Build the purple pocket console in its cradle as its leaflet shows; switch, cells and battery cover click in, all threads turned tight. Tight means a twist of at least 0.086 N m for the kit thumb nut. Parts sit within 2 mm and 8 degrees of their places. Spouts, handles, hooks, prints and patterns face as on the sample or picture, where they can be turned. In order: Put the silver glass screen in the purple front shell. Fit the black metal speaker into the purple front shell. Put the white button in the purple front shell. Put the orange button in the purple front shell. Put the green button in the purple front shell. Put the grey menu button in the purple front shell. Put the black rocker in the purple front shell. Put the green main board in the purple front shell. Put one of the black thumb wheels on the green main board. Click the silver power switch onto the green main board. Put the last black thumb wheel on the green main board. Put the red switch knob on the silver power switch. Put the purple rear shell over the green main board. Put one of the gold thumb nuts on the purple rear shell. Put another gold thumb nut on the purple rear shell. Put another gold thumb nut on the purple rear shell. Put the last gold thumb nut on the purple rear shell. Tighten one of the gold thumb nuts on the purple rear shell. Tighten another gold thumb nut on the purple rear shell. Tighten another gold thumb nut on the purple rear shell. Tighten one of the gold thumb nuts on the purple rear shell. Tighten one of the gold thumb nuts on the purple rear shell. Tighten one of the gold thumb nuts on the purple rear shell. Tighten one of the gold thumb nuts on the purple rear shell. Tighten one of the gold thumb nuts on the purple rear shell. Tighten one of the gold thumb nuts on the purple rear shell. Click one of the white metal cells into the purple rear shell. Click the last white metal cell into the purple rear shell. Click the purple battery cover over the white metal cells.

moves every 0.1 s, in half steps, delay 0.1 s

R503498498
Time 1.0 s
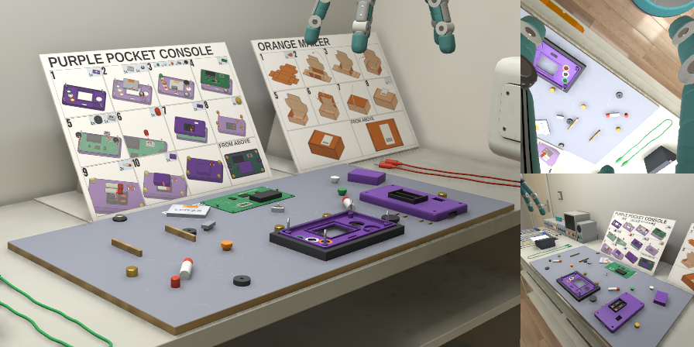C514 R539521511500600500411500454158t500410647i585472647m553573647r447573647l415472647e590406440

B502499500
B508495500
B516490500
B524485500
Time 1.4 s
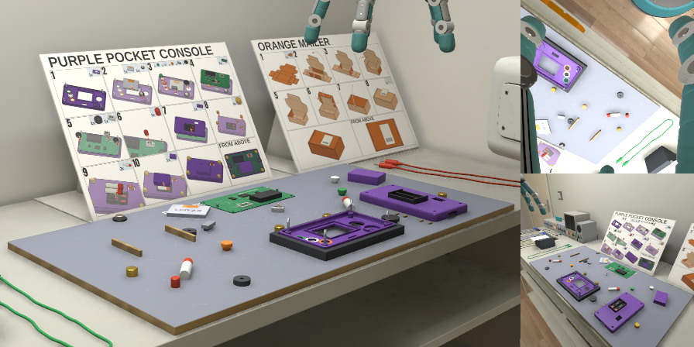C514 R539521512500600500411500454158t500410647i585472647m553573647r447573647l415472647e590406441

B532480500
B538476500
B543473500
R501500502 B546471500
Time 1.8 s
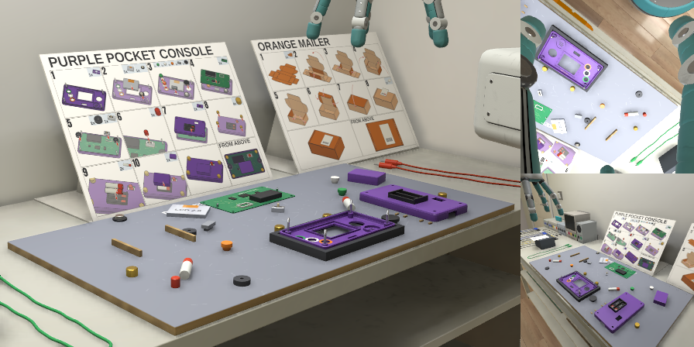C514 R541521530500600500411500454158t500410647i585472647m553573647r447573647l415472647e591406457

B549469500
B551468500
B552468500
B551468499
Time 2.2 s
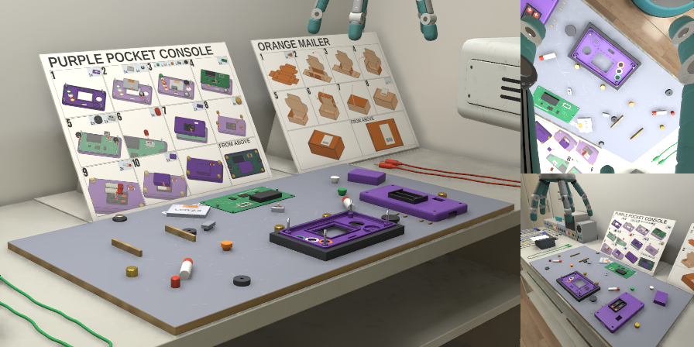C514 R543521556500600500411500454158t500410647i585472647m553573647r447573647l415472647e593406482

B549469499
B546472500
B541475500
B535478500
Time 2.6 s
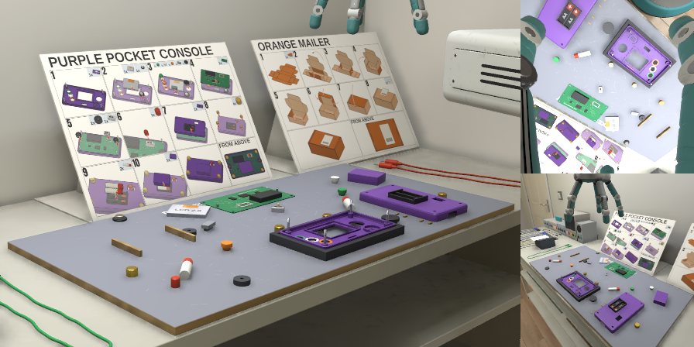C514 R545521581500600500411500454158t500410647i585472647m553573647r447573647l415472647e595406507

B528482500
B521487500
B514492500
B506496500
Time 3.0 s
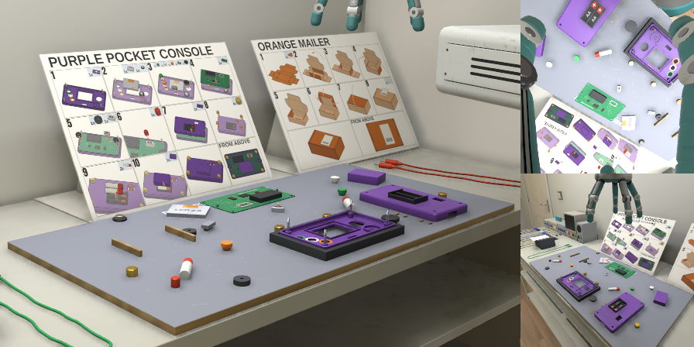C514 R546521593500600500411500454158t500410647i585472647m553573647r447573647l415472647e597406521

R501498497
hold
hold
hold
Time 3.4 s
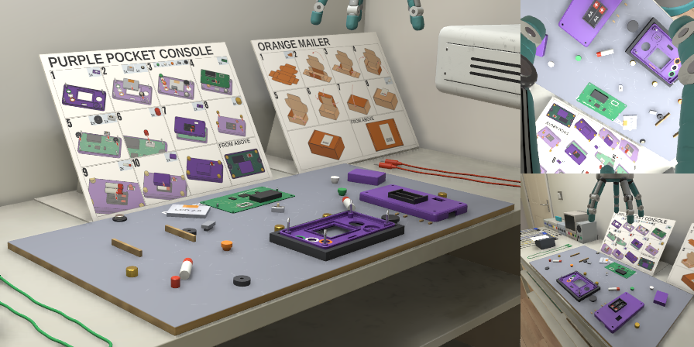C514 R546521594500600500411500454158t500410647i585472647m553573647r447573647l415472647e597406523

hold
hold
hold
hold
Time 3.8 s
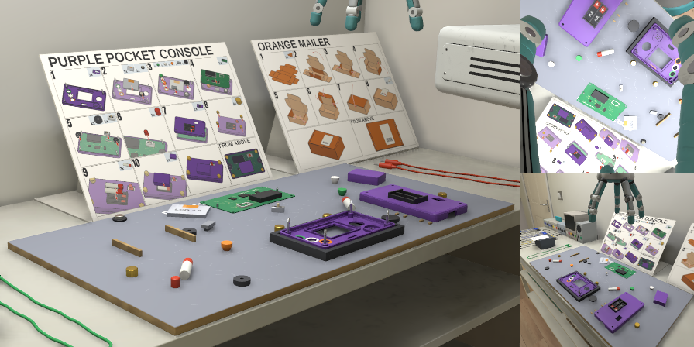C514 R546521595500600500411500454158t500410647i585472647m553573647r447573647l415472647e597406524

Ri504499498l496499498
Ri512496494l488496494
Ri513496493l487496493
Ri517494490l483494490
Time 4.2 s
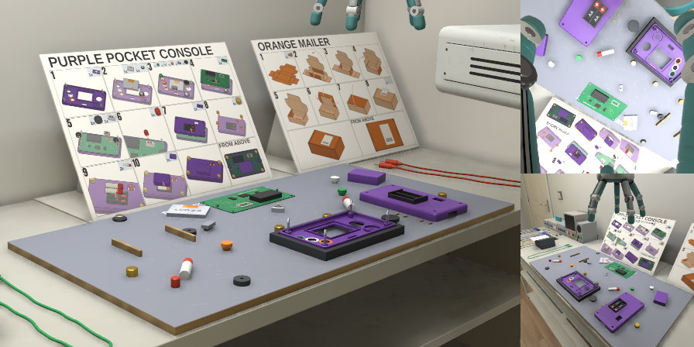C514 R546521595500600500411500454158t500410647i592470644m553573647r447573647l408470644e597406524

Ri513496491l487496491
Ri512496491l488496491
Ri509497492l491497492
hold
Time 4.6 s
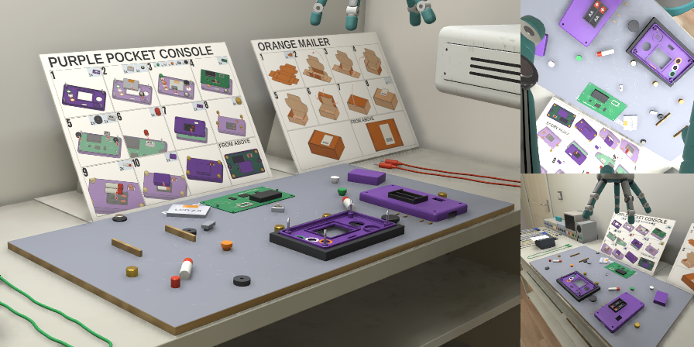C514 R546521595500600500411500454158t500410647i608465633m553573647r447573647l392465633e597406524

Rt500492496m498497499r502497499
Rt500505500m492489503r508489503
Rt500516504m484478506r516478506
Rt500535509m484478505r516478505
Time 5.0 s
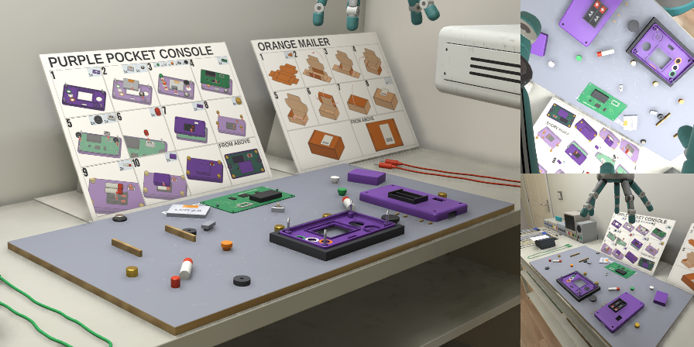C514 R546521595500600500411500454154t500410646i612463629m548567648r452567648l388463629e597406524

Rt500533505m484478502r516478502
Rt500525502m488484500r512484500
Rt500514498m491488498r509488498
Rt500512496m493491497r507491497
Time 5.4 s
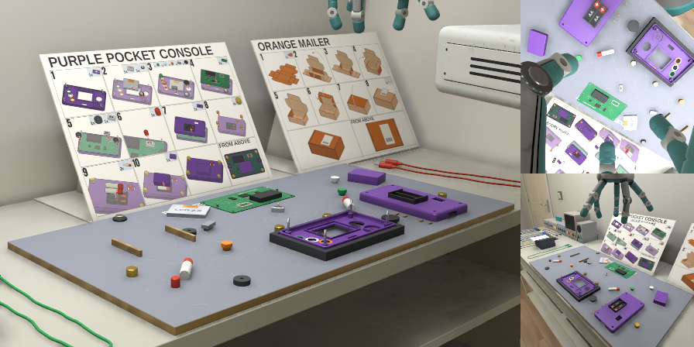C514 R546521595500600500411500454088t500447652i613463629m530542651r470542651l387463629e597406524

Rt500513495m495493497r505493497
Rm496494497r504494497
hold
hold
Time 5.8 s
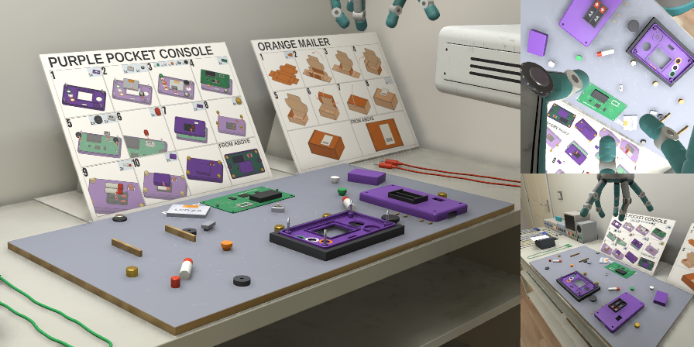C514 R546521595500600500411500454067t500460648i613463629m524534648r476534648l387463629e597406524

Rm499499499r501499499
hold
R506496499
hold
R505498497
hold
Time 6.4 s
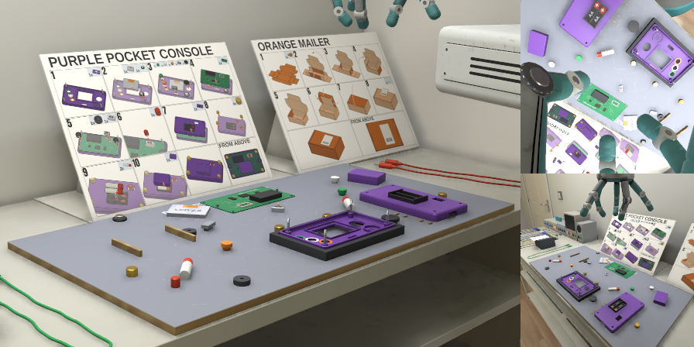C514 R546521595500600500411500454061t500461647i613463629m523531647r477531647l387463629e597406523

hold
R496498498500502500500t500496498m502503498r498503498
R486498497500506500500t500500494m500500494r500500494
R460498492500514500500
R430498487500522500500t500503495m499498495r501498495
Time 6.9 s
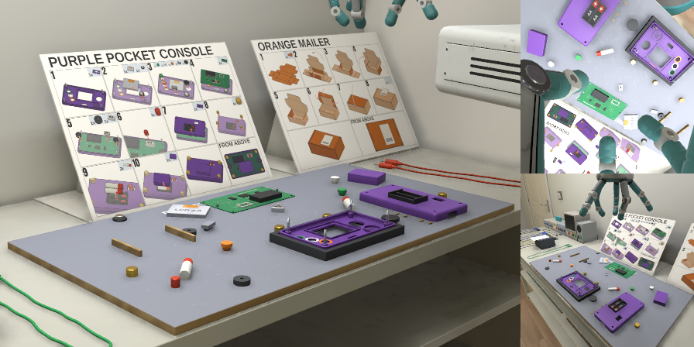C514 R545521594500600500410500456064t500459645i613463629m523532644r477532644l387463629e596406524

R407504483500532500500t500504498i500500501m499498498r501498498l500500501
R391512481501538502500t500513495i497501503m494491496r506491496l503501503
R386532480501542502500t500502499i500500501m500499500r500499500l500500501
R386554480499542503500t500506497i497501503m496495497r504495497l503501503
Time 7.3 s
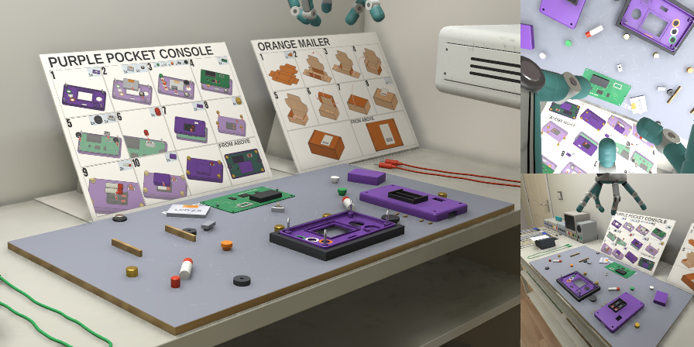C514 R529522592501600500404501473058t500463640i613463629m522530640r478530640l387463629e587409528

R386570480499544503500t500493501i501500499m503504500r497504500l499500499
R387578481501546502500i501500499l499500499
R386580480501546502500
R388580480499546503500t500498500
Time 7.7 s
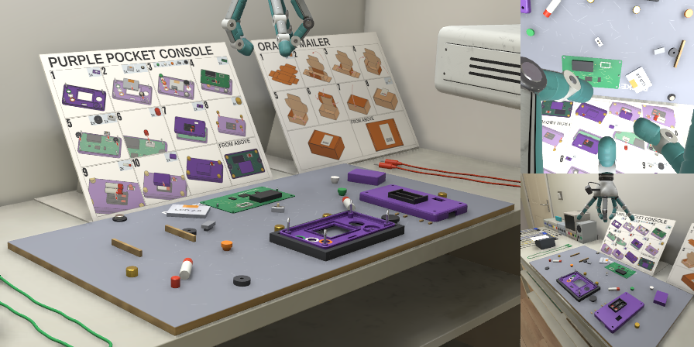C514 R500536587501600500400501510054t500465639i611464630m521528638r479528638l389464630e569420534

R401576482499542503500
R420566486501536502500
R450544491502524503500
R476522496500512504500
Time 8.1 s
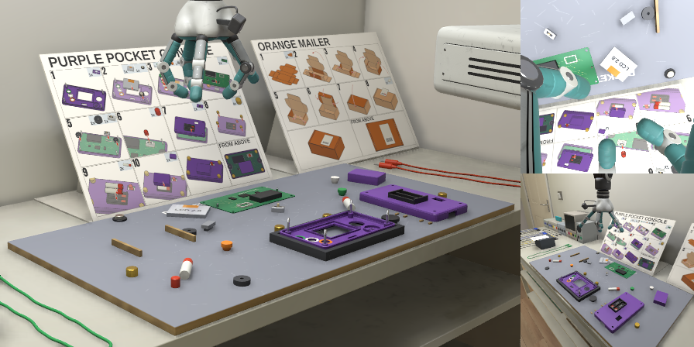C514 R477553583501600500408501540058t500463639i612464629m522530638r478530638l388464629e552437538

R494506499
hold
hold
hold
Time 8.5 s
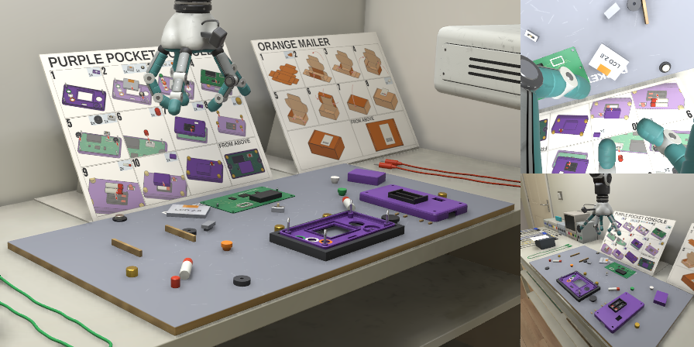C514 R474556583500600500411500545058t500463639i613464629m522530638r478530638l387464629e550440538

R502502499
R502512499e497518499
R503526498e497534499
R504540500e498546501
R503550501e495552503
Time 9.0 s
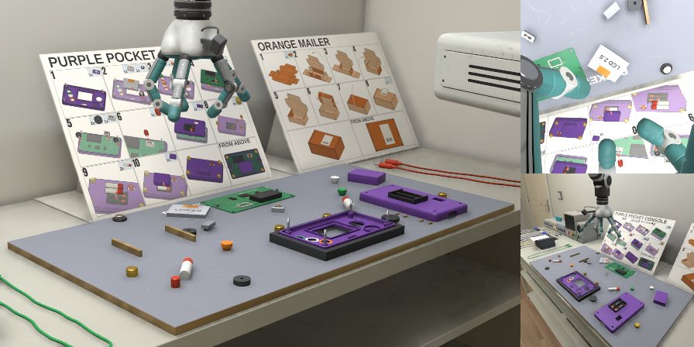C514 R474560583500600500411500545058t500463639i613464629m522530638r478530638l387464629e549443539

R503548501e494550501
R503542498e496546500
R503536498e497544499
R503540498e497546499
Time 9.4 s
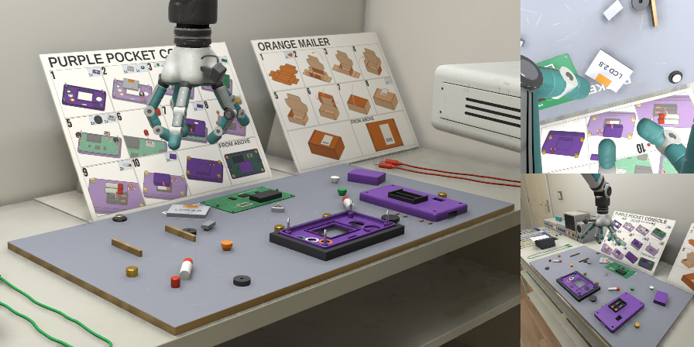C514 R474571583500600500411500545058t500463639i613464629m522530638r478530638l387464629e549453539

R503540501e496548500
R503540501e497546499
R502532499e499542498
R503520498e501532497
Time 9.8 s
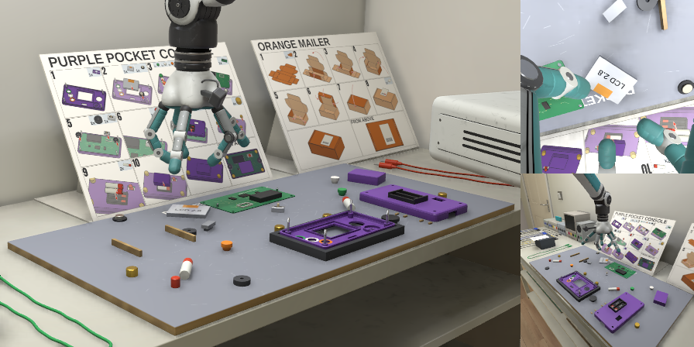C514 R474580583500600500411500545058t500463639i613464629m522530638r478530638l387464629e549463539

hold
hold
hold
hold
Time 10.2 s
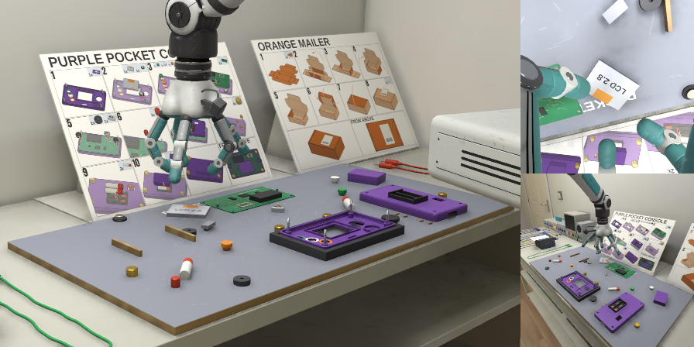C514 R474582583499600500411500545058t500463639i613464629m522530638r478530638l387464629e550466538

hold
R502498499500508500500
R501498502500520500500
R499498503500546500500
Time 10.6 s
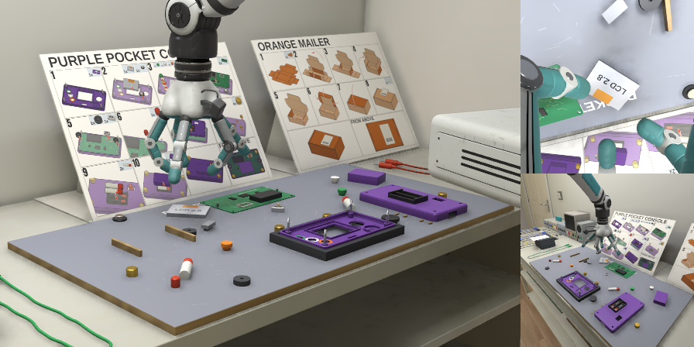C514 R474583583500600500412500547058t500463639i613464629m522530638r478530638l387464629e550466539

R499500506500574500500
R497510507500592500500
R497524507500600500500
R497544507500598500500
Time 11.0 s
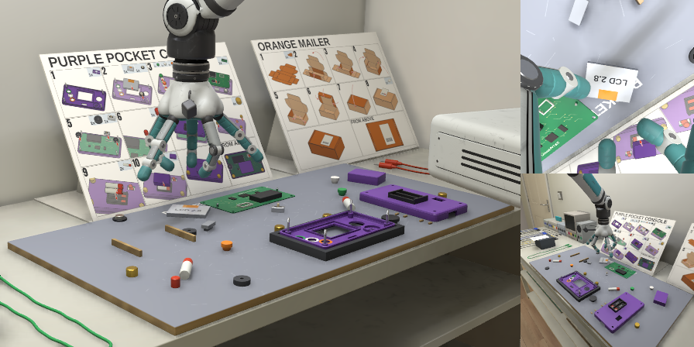C514 R473583584500600500437500578058t500463639i613464629m522530638r478530638l387464629e549468539

R497560507500590500500
R499552503500564500500
R501532502501536502500
R503512501501516502500
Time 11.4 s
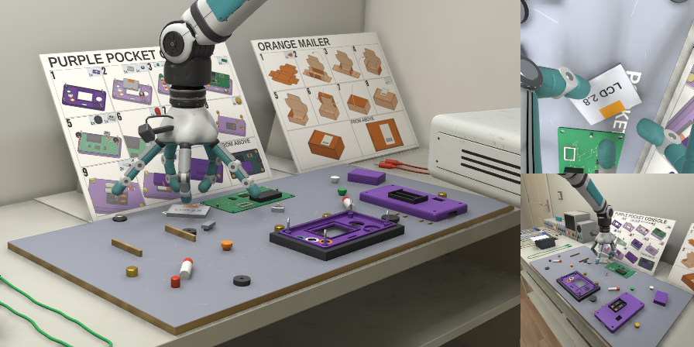C514 R472595585501600500505500600058t500463639i613464629m522530638r478530638l387464629e545476542

hold
hold
R503508498
R504518495
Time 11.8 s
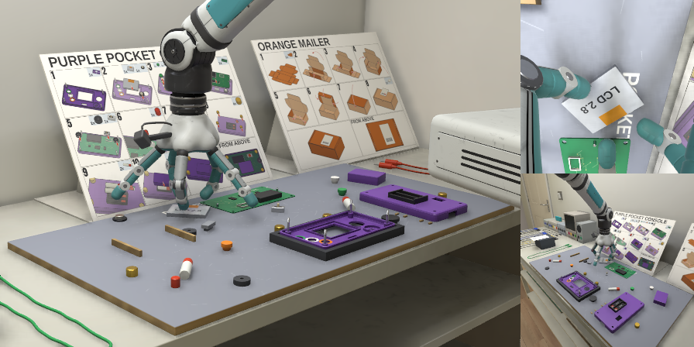C514 R472597585500600500512500599058t500463639i613464629m522530638r478530638l387464629e545477542

R504522495
R503516498
R503508501
R503504501
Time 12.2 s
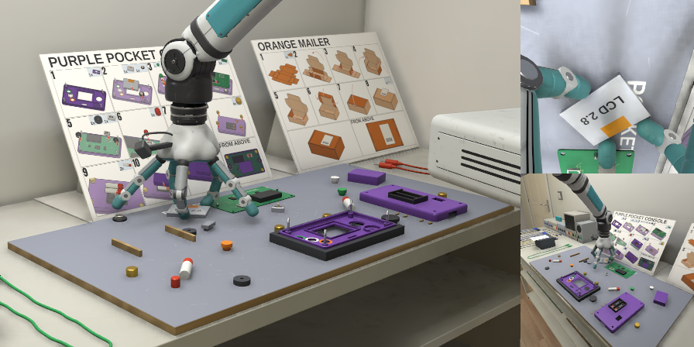C514 R472601585500600500512500599058t500463638i613464629m522530638r478530638l387464629e544478542

hold
hold
Rt500504496m498497496r502497496
Rt500506494m497496494r503496494
Rr503496495
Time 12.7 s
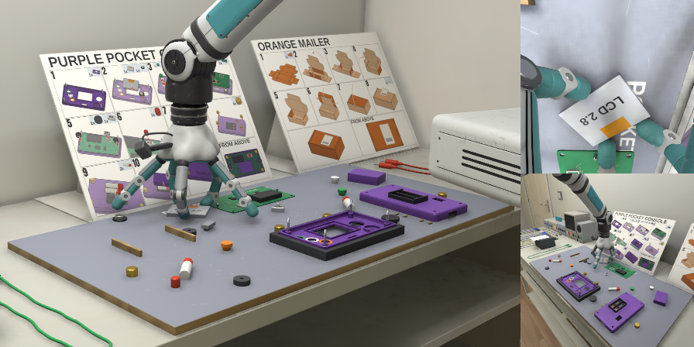C514 R472601585500600500512500599054t500465636i613464629m521528636r479528636l387464629e544479543

Rt500502501m500500501r500500501
Rt500501502i496501503m500499502r500499502l504501503
Ri494502505l506502505
Rt500502499m499497499r501497499
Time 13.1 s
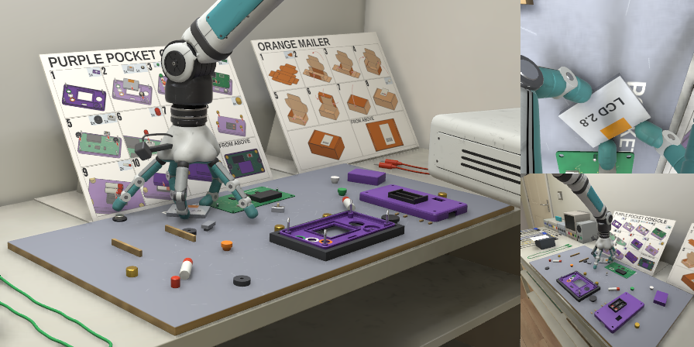C514 R472601585500600500512500599053t500465636i612464630m520528635r480528636l388464630e544479543

Ri496501503l504501503
R503496498500498500500i496501503l504501503
R508490497
R524474490501490502500t500503499i497501503l503501503
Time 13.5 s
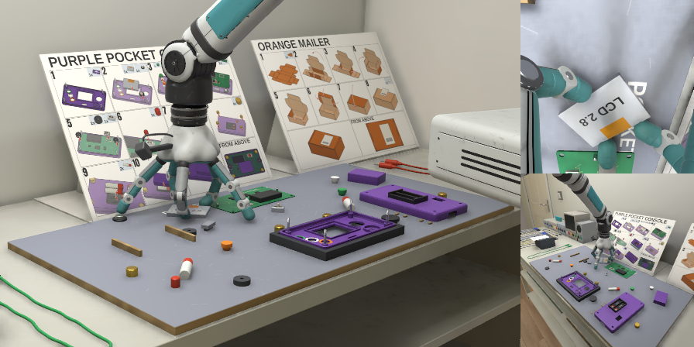C514 R472601585500600500511500599052t500465636i606466635m520527635r480527635l394466635e544479542

R549454476503478501500
R576442464504466502500i497501502l503501502
R600446452504456502500
R615460447504452502500
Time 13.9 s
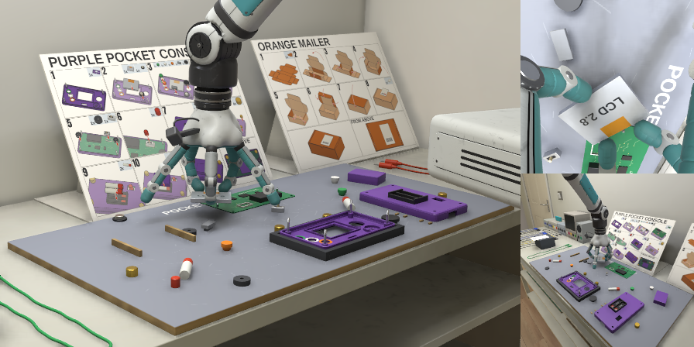C514 R485592579498600502492498600052t500465636i602467638m520527635r480527635l398467638e550465539

R619480445506450501500
R619494445506448501500
R619500445504448500500
R611510447504454500500
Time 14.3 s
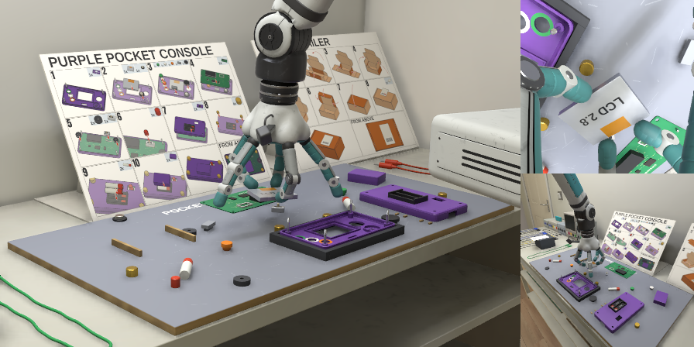C514 R506588569495600505459494591052t500465636i601467638m520527635r480527635l399467638e565448531

R600528452504458500500
R576536464504468500500
R547530480502482499500m501498499r499498499
R522518491502492499500
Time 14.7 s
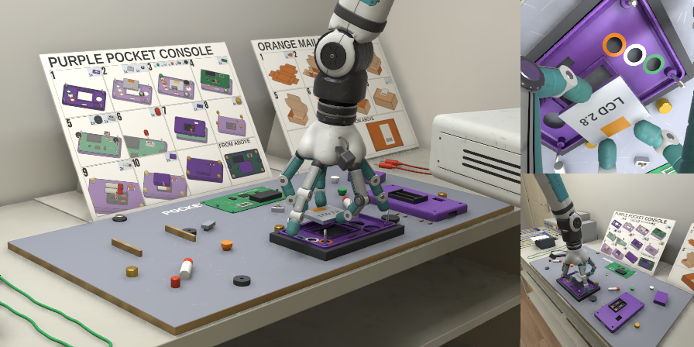C514 R528594558493600507432490573052t500465636i601467638m520527635r480527635l399467638e573442528

hold
R503500498
hold
hold
hold
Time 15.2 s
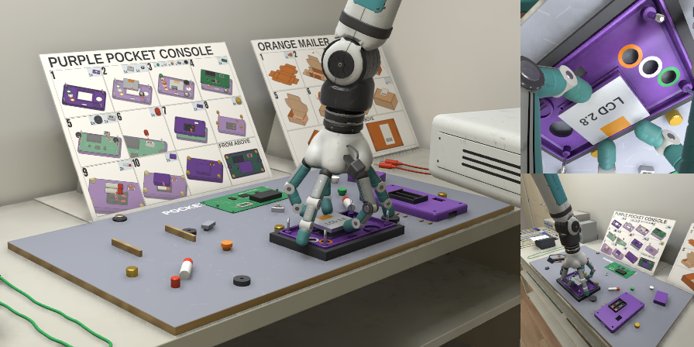C514 R530596558493599507431490571052t500465636i601467638m520527635r480527635l399467638e572442528

R501504502
R502508503
R504510502
R503508501
R503504498
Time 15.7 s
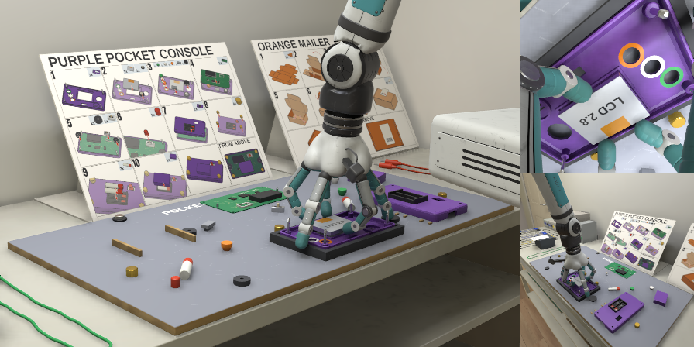C514 R530598558493600507431490571052t500466636i601467638m520527635r480527635l399467638e571443529

hold
hold
R503500498501500502500
hold
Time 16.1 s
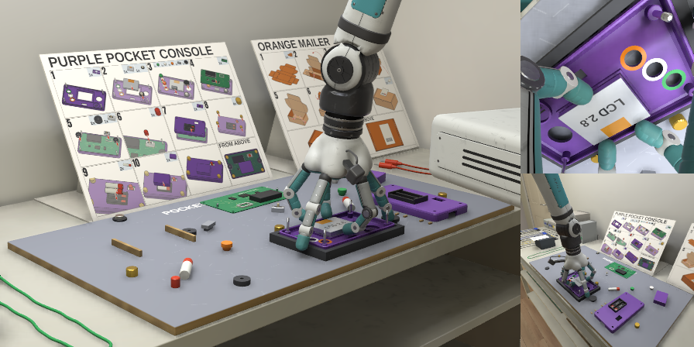C514 R530598558494600507431490571052t500467635i601467638m520528635r480528635l398467638e570444530

hold
Rt500501500m500499500r500499500
Rt500500499m499500500r501500500
Rt500499501m500500501r500500501
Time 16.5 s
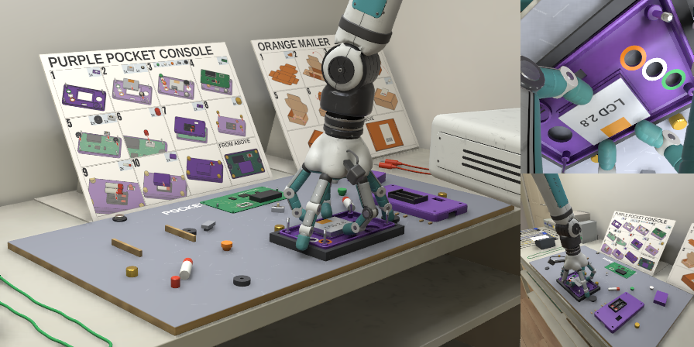C514 R530598558493599508431490571052t500466635i601467638m520528635r480528635l398467638e571444529

Rm501501501r499501501
Rt500499502m501501502r499501502
hold
R503498498m502501502r498501502
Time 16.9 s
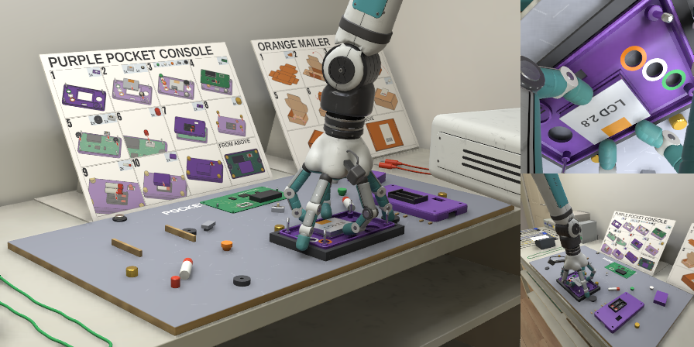C514 R530598558493599508431490571053t500467635i601467638m520529636r480529636l398467638e571444529

Rt500498502
R503494498
R504486500t500499501m502501501r498501501
R503482501i503499498m500501500r499500500l497499498
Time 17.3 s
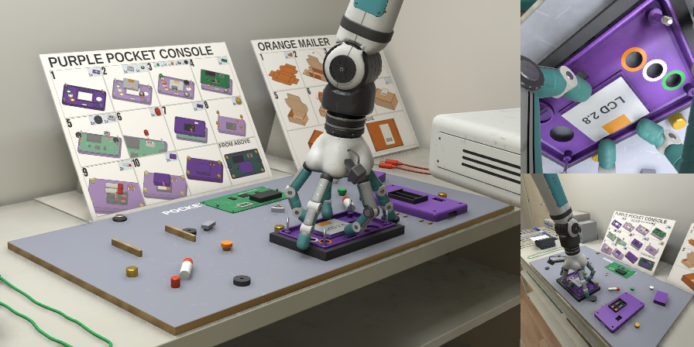C514 R530597558493599508431489571056t500465637i601467638m522529638r478529638l398467638e571443529

R502482499i507498495m499500500r501500500l493498495
R502488499i508497494l492497494
R502494499i508498494l493498494
Ri505498496l495498496
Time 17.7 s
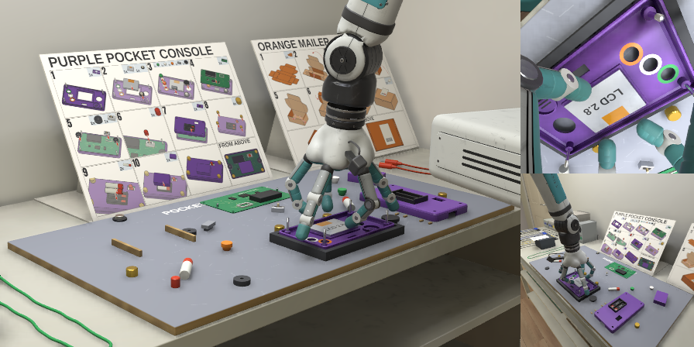C514 R530595558493599508431489571056t500465637i608465633m521530638r478530638l392465633e573441527

Ri503499497
Rl498499498
R498494501t500503496i501500499m498497496r502497496
R492488503t500506496m496494495r504494495
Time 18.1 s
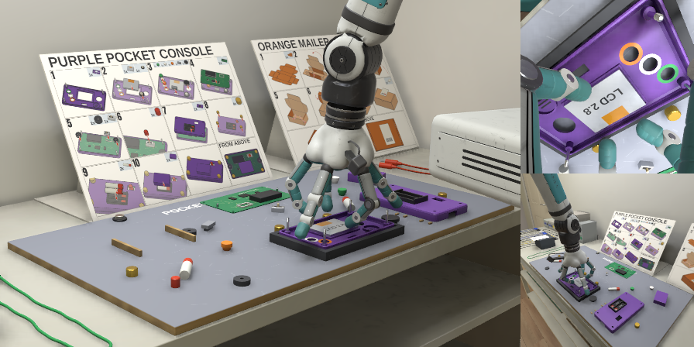C514 R530594558493599508431490571056t500465637i609464632m521530638r479530638l388463630e573441527

R473480505499498498500t500509496m494492495r506492495
R444476509499496498500t500509498m494491497r506491497
R417480514497496499500t500506499m494492499r506492499
R398490519496498498500m497496500r503496500
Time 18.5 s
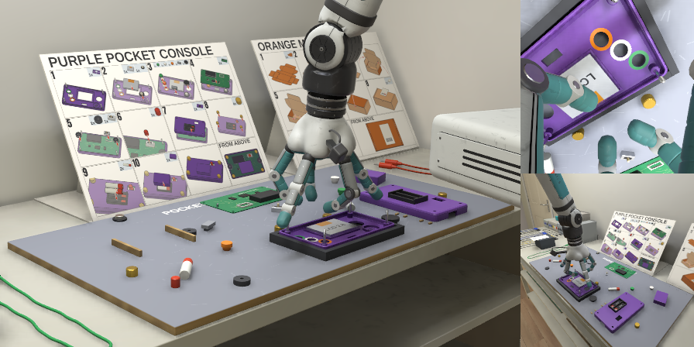C514 R521590560494600507429491570035t500474633i611464631m515521633r485521633l391464633e572442527

R388496521498498497500t500502500m497496500r503496500
R383498521498498497500t500503500m498497500r502497500
R386498522497500499500t500501500m500499500r500499500
R386498522497500499500t500502499i500499500m499499499r501499499l498500498
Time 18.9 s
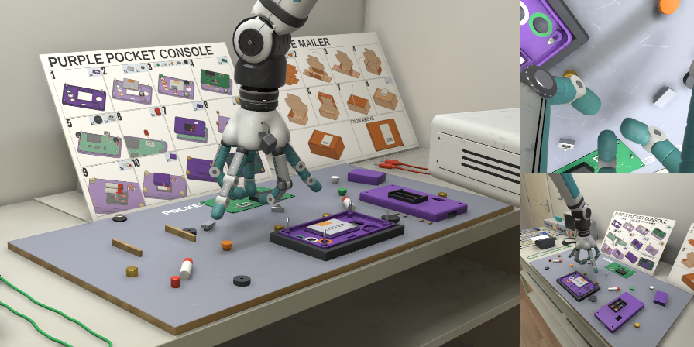C514 R496590564497600504428495570025t500478632i611464631m512516633r488516633l391464633e561450529

R386496522497500499500t500501500i502499498m499499500r501499500l496499496
R383498521497502499500m499500500r501500500l496499496
R388498521497502499500t500501499i500500499m499499499r501498499l497499497
R394498519497502499500t500501500i501500499m500499500r500499500l496499496
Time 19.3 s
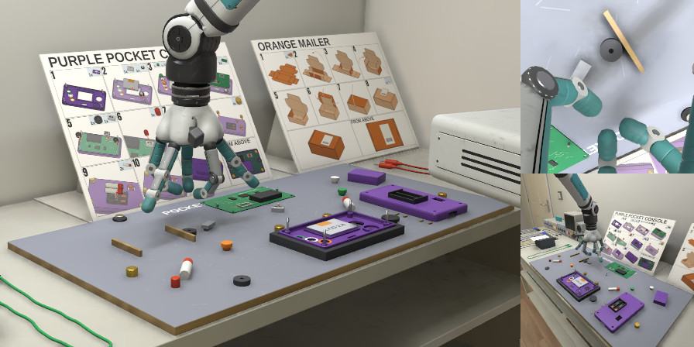C514 R474590568498600502429497570024t500479632i612463630m511516632r489516633l392465633e548464532

R403500518
R415512515498502501500t500501500i498501502m499499500r501499500l497499498
R429522514t500501499i494502505m499499499r501499499l499500499
R451522509500502500500t500502500i501500500m500500501r500501500l496498496
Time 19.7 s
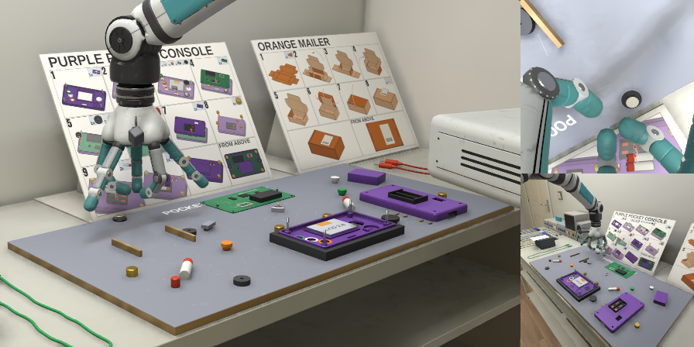C514 R452591572500600500430500571022t500480632i613463629m511515632r489515632l391465633e537484535

R474518504i501500499m499499499r501499499l498499498
R489508502t500501500i498501502l502501502
Rt500500501i502499498m500501500r500500501l498500498
Rm501501501r499501501
